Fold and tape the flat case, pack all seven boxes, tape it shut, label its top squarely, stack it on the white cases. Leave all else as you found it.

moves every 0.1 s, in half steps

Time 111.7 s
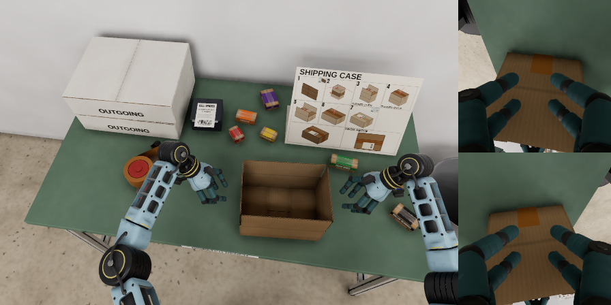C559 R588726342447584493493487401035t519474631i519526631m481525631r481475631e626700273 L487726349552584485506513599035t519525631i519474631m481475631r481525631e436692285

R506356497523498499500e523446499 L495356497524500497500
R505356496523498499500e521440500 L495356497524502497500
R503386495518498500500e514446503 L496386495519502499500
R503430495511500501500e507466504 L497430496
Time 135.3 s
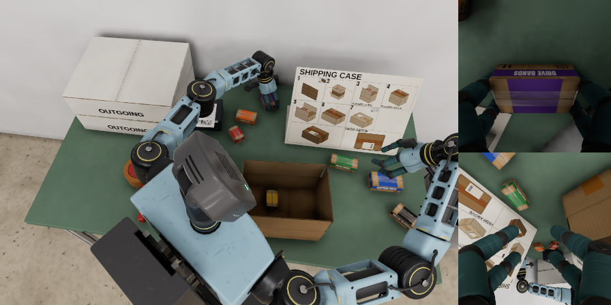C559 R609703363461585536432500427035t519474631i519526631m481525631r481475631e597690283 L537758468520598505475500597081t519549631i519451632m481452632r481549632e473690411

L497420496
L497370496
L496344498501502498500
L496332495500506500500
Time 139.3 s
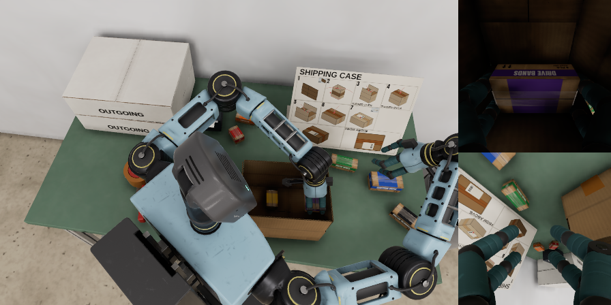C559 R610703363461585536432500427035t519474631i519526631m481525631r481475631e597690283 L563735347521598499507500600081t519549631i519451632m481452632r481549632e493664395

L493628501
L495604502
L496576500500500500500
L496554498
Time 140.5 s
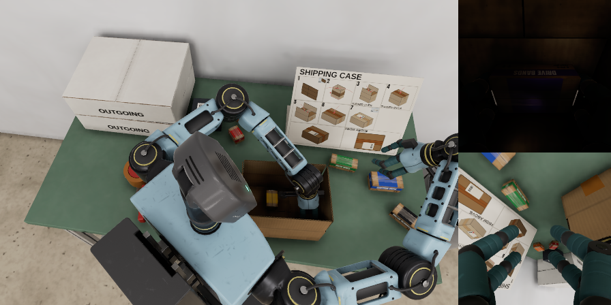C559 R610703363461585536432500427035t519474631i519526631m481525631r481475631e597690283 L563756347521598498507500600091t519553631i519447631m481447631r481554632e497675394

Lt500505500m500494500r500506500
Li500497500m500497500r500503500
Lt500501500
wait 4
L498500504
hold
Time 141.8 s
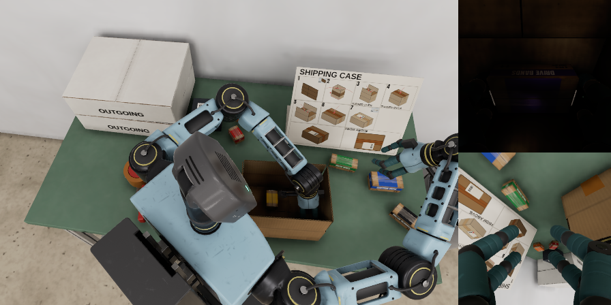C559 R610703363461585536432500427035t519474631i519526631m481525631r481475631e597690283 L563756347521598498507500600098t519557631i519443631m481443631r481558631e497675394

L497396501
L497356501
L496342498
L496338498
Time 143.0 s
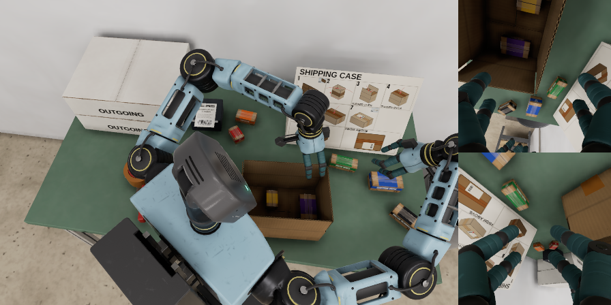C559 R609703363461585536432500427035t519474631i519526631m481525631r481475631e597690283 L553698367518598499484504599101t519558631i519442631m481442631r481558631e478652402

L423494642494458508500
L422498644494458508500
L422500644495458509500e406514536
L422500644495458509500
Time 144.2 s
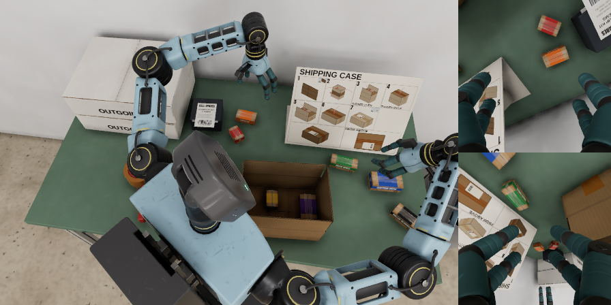C559 R609703363461585536431500427035t519474631i519526631m481525631r481475631e597689283 L518699436507600499424506564101t519558631i519442631m481442631r481558631e442660415

L446592594500458509500e487528507
L466626559501456507500
L481646531501456507500
L490656511501456507500
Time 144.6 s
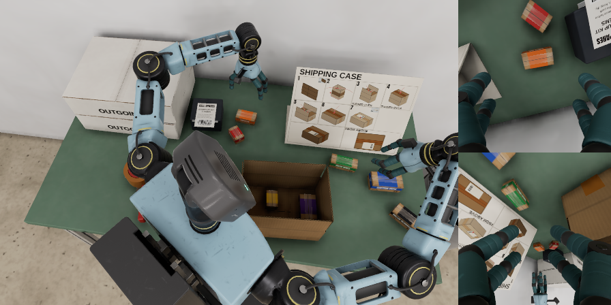C559 R609703363461585536431500427035t519474631i519526631m481525631r481475631e597690283 L513719446503600499410503544101t519558631i519442631m481442631r481558631e440666416

L495652502502460505500
L496612498503472504500
hold
hold
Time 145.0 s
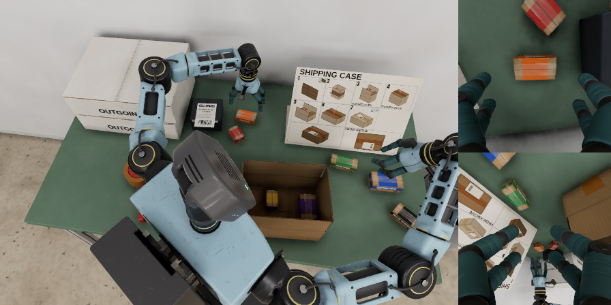C559 R609703363461585536432500427035t519474631i519526631m481525631r481475631e597690283 L512736446500600500405500530101t519558631i519442631m481442631r481558631e441672417

hold
L498502499500498500500
hold
hold
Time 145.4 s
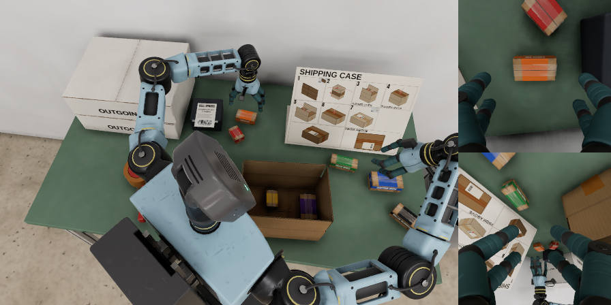C559 R609703363461585536432500427035t519474631i519526631m481525631r481475631e597690283 L512736446500600500404500529101t519558631i519442631m481442631r481558631e441672417

hold
hold
hold
L500498496
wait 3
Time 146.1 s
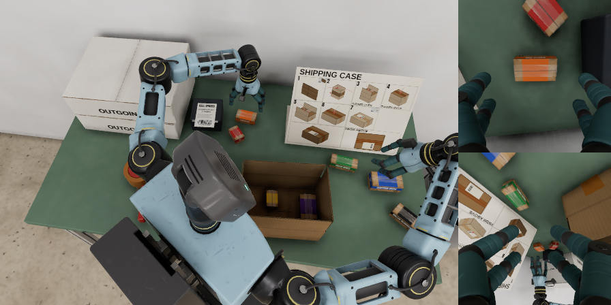C559 R609703363461585536432500427035t519474631i519526631m481525631r481475631e597690283 L512736446500600500404500529101t519558631i519442631m481442631r481558631e441672417

L499530497
L498560499500498500500
L496578498
L496578498
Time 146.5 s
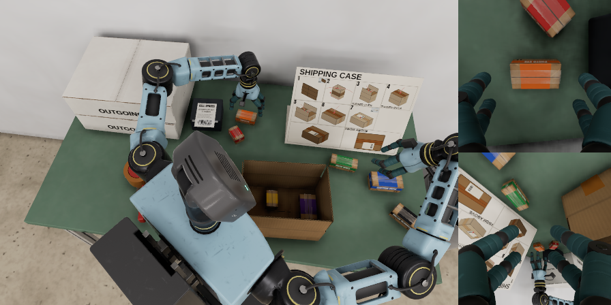C559 R609703363461585536431500427035t519474631i519526631m481525631r481475631e597690283 L512745446500600500404500529101t519558631i519442631m481442631r481558631e442675418

L497568496
L497558496
L499548497
L498540499
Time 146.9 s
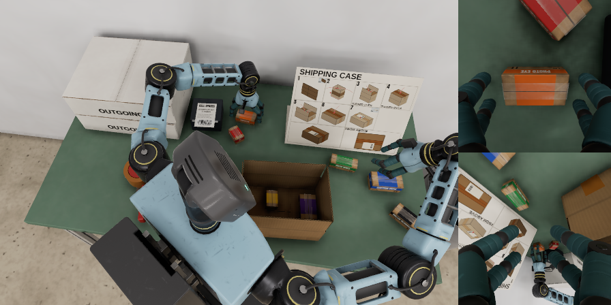C559 R609703363461585536432500427035t519474631i519526631m481525631r481475631e597690283 L512755446500600500404500528101t519558631i519442631m481442631r481558631e443679418

L498528499
hold
L499504497
hold
hold
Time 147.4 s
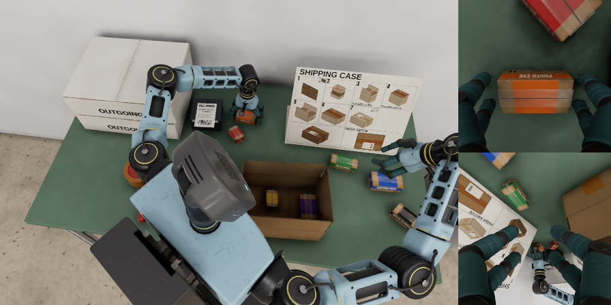C559 R609703363461585536432500427035t519474631i519526631m481525631r481475631e597690283 L512758446500600500404500528101t519558631i519442631m481442631r481558631e444680418

Lt500495500i500505500m500505500r500495500
Lt500489500i500511500m500511500r500489500
Lt500489500i500511500m500511500
Lt500489500i500511500m500511500r500489500
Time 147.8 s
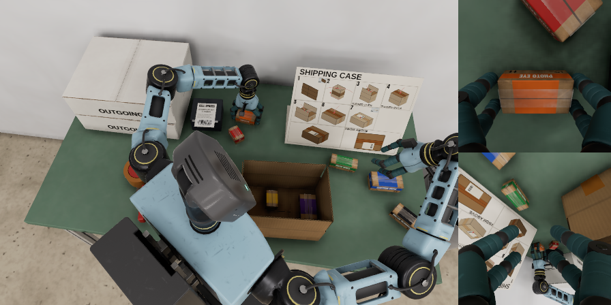C559 R609703363461585536432500427035t519474631i519526631m481525631r481475631e597690283 L512758446500600500404500528081t519548631i519451631m481451631r481549632e444680418

Lt500498500i500500499m500500499r500500499
Lt500489500i500518500m500517500r500483500
Lt500477498i500536495m500535495r500465495
Lt500469495i500548489m500548489r500453489
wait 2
Li500546489m500545489r500456489
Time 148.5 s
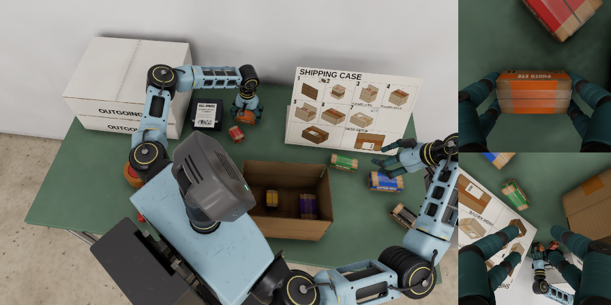C559 R609703363461585536432500427035t519474631i519526631m481525631r481475631e597690283 L512758446500600500404500528073t519544631i519454631m481455631r481544631e444680418

Lt500472496i500545490r500457490
Lt500473496i500544490m500544490r500458490
hold
Li500543491m500543491
Re500498504 L498472499e502484501
L498424499t500474496m500542491r500459491
L498378499500504500500
L499350497500512500500
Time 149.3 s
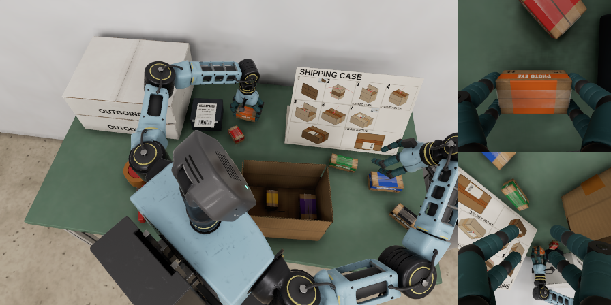C559 R609703363461585536432500427035t519474631i519526631m481525631r481475631e597689283 L512749446500600500404500529073t519544631i519454631m481455631r481544631e442676418

L499340497500524500500
L499336497500534500500i500542491r500460491
L502338492499540502500
L505340482499544502500
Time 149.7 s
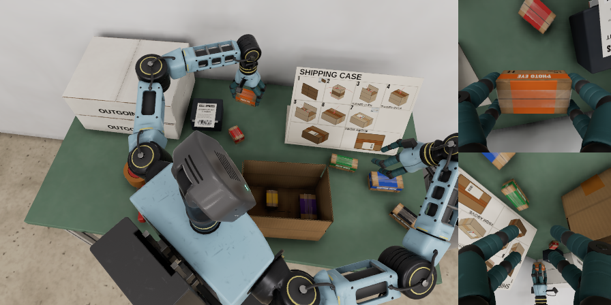C559 R609703363461585536432500427035t519474631i519526631m481525631r481475631e597690283 L512723446501600500410501543073t519544631i519454631m481455631r481544631e440668417

L514358456499546502500e517448489
L528388417499546502500e522452489
L540424385500546500500t500475497i500541492m500541492r500461492
L550458363500546500500
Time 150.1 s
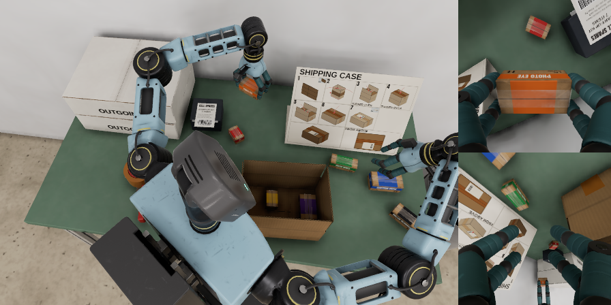C559 R609703363461585536432500427035t519474631i519526631m481525631r481475631e597690283 L516704435501600500424500565073t519544631i519454631m481455631r481544631e443660415

L552480354499546502500
L555492348499546502500
L554496346499546502500
L554500346498546499500
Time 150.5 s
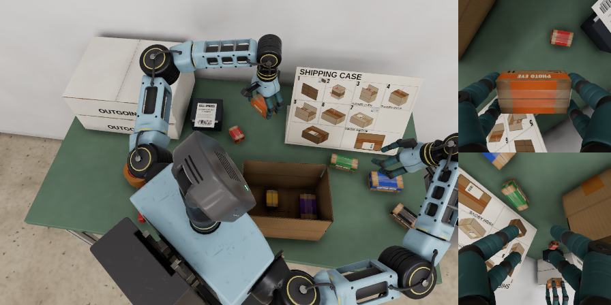C559 R609703363461585536432500427035t519474631i519526631m481525631r481475631e597690283 L525701412500600501442499582073t519544631i519454631m481455631r481544631e449657414

L554500346498546499500e575480483
L554500346498546499500e583478476
L554498346498546499500
L554500346497546501500
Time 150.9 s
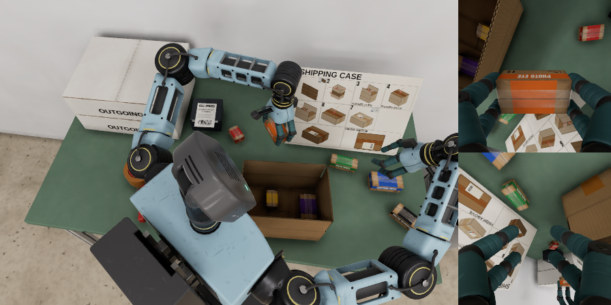C559 R609703363461585536432500427035t519474631i519526631m481525631r481475631e597690283 L534701388500600501465499594073t519544631i519454631m481455631r481544631e462654410

L555500344497546501500
L554500346498546499500
L553504345498546499500
L552510346496546498500
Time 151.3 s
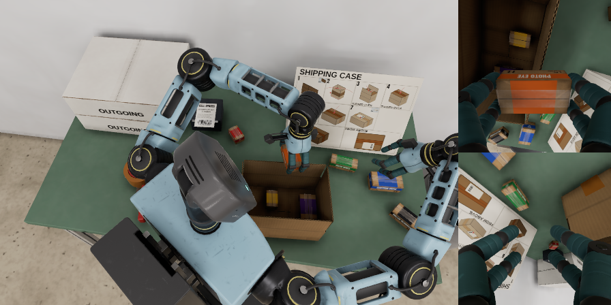C559 R610703363461585536432500427035t519474631i519526631m481525631r481475631e597690283 L543702363499600501489498599073t519544631i519454631m481455631r481544631e478651402

L543512371496538498500
L526508416
hold
hold
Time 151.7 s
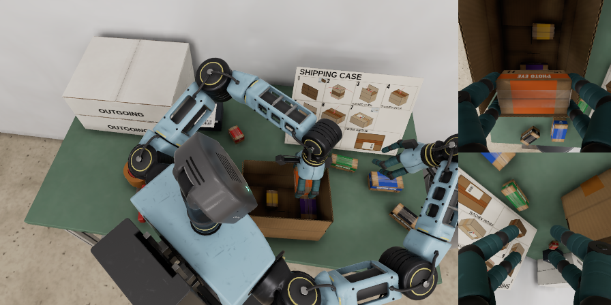C559 R610703363461585536432500427035t519474631i519526631m481525631r481475631e597690283 L549703347500600501505499600073t519544631i519454631m481455631r481544631e489652394

L497500496498502499500
hold
hold
L498544499
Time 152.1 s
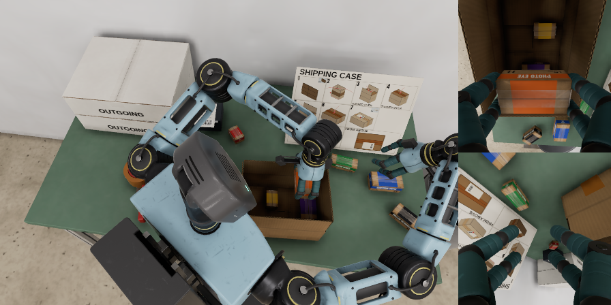C559 R610703363461585536432500427035t519474631i519526631m481525631r481475631e597690283 L549703347500600500506500600073t519544631i519454631m481455631r481544631e489652394

L498590499
L496624500500502500500
L496636500
L496640500
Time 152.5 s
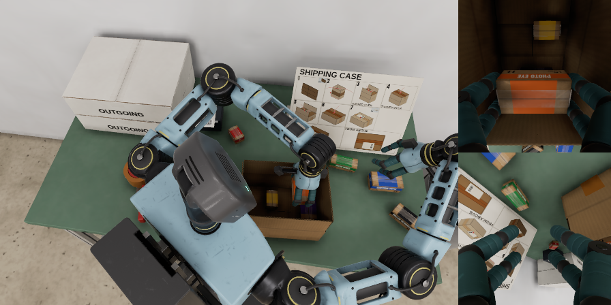C559 R610703363461585536431500427035t519474631i519526631m481525631r481475631e597690283 L549720347499600500507500600073t519544631i519454631m481455631r481544631e491658395

L494642499499502497500
L494638499
L494630499
L496604500
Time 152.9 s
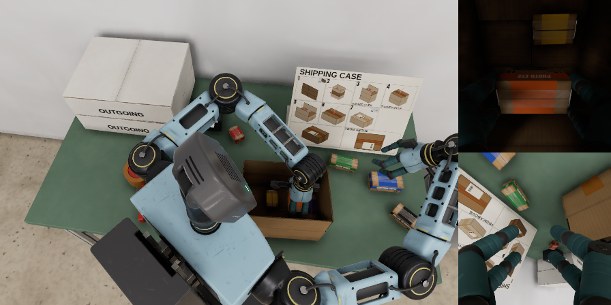C559 R610703363461585536432500427035t519474631i519526631m481525631r481475631e597690283 L549743347500600500508500600073t519544631i519454631m481455631r481544631e494668396

L496576500
L497554501
L497540501
L497528501
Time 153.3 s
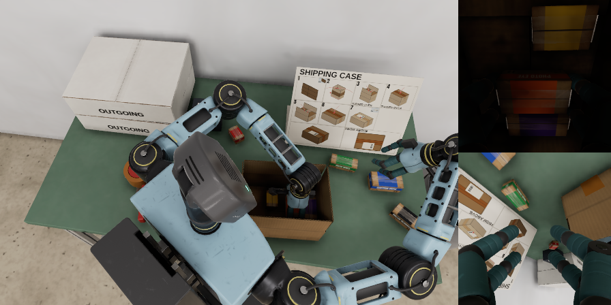C559 R610703363461585536432500427035t519474631i519526631m481525631r481475631e597690283 L549754347500600500508500600073t519544631i519454631m481455631r481544631e495674395

L497514501500500500500t500481499i500532496m500532496r500470496
Lt500493500i500511500m500511500r500490500
Lt500501500i500499500m500499500r500501500
Lt500503500i500497500m500497500r500503500
Lt500505500i500495500m500495500r500505500
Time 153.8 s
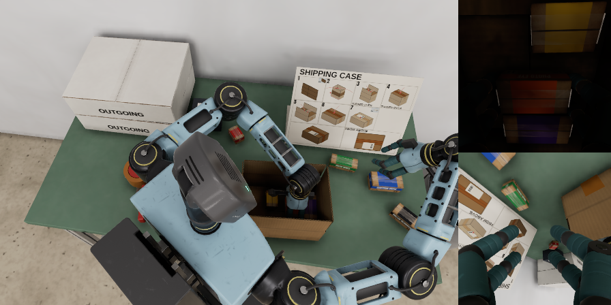C559 R610703363461585536432500427035t519474631i519526631m481525631r481475631e597690283 L549756347500600500508500600078t519546631i519452631m481452631r481547631e496675395

Lt500508500i500494500m500493500r500507500
Lt500506500m500495500
Lt500503500i500499500m500498500r500503500
hold
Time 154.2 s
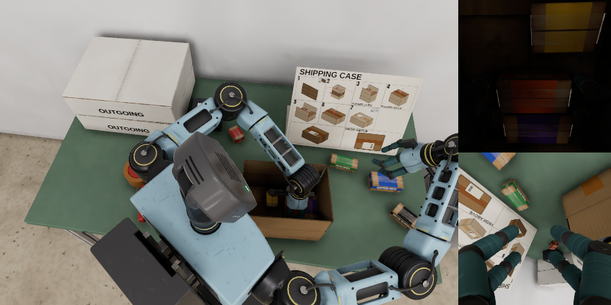C559 R610703363461585536432500427035t519474631i519526631m481525631r481475631e597690283 L549756347500600500508500600088t519552631i519448631m481447631r481552632e496675395

Lt500499500
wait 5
L497500501
hold
hold
L496446500
L496394500
L497352501
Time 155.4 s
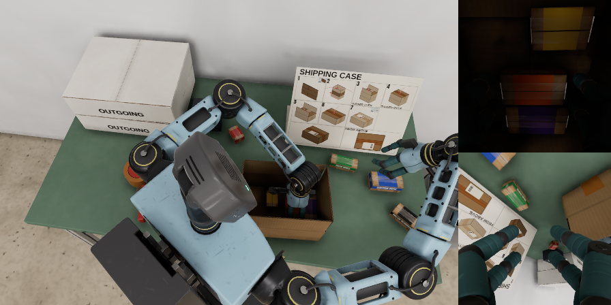C559 R610703363461585536432500427035t519474631i519526631m481525631r481475631e597690283 L549749347500600500508500600088t519552631i519448631m481447631r481552632e494672396

L496338500
L496334498
L496334500t500494500i500505500m500505500r500495500
L491334509499506502500t500488500i500511500m500511500r500489500
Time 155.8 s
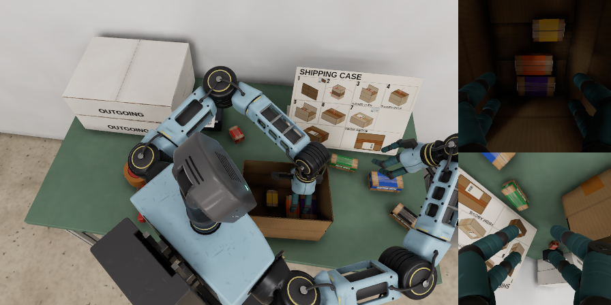C559 R610703363461585536432500427035t519474631i519526631m481525631r481475631e597690283 L549723347501600500508500600086t519551631i519449631m481448631r481552632e491660397

L483340523500512500500t500488500i500511500
L461368556500522500500t500495500i500510500m500511500r500490500
L442402589502530501500t500496500i500504500m500504500r500497500
L424442618501534503500i500504500m500504500r500496500
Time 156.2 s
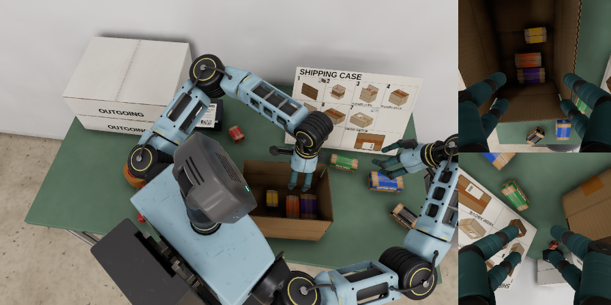C559 R610703363461585536432500427035t519474631i519526631m481525631r481475631e597690283 L545701354501600500517500598064t519540631i519460631m481459632r481541632e482652400

L414470633501536503500t500497500i500504500m500503500r500497500
L410488640501538503500t500492499i500513499m500512499r500488499e381524564
L409496642501538503500t500497500i500504500m500503500r500497500e376528555
L409498642501538503500t500501500i500498500m500499500r500501500
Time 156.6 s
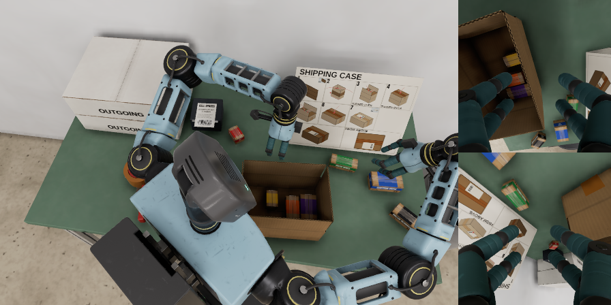C559 R609703363461585536432500427035t519474631i519526631m481525631r481475631e597690283 L531697376501600499537500593050t519534631i519468631m481466631r481534631e463655411

L407500641501538503500r500504500
L407502641502538501500
L408502644502538501500
L408504644504538502500
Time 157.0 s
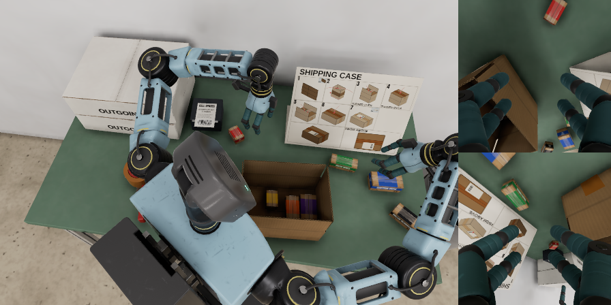C559 R609703363461585536432500427035t519474631i519526631m481525631r481475631e597690283 L517697399501600499556500583059t519537631i519462631m481462631r481538631e444662415

L411514638504538502500
L420548621502538501500
L434586599502538501500
L457622565502538501500e448544495
